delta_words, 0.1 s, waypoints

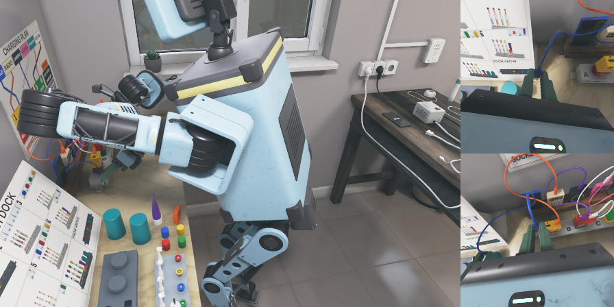R -440 559 891, -67 72 -15, -22 0 98, 11. L -375 614 741, -74 63 -24, -10 25 96, 15. Base. Camera 1580, 1 58 82, 100 -2 0

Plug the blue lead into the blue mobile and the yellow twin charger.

R left 80 down 10 near 30 tipaway 0 close 11 L left 10 up 4 near 6 tipaway 13 ccw 6 tipleft 12 close 15 B500500500
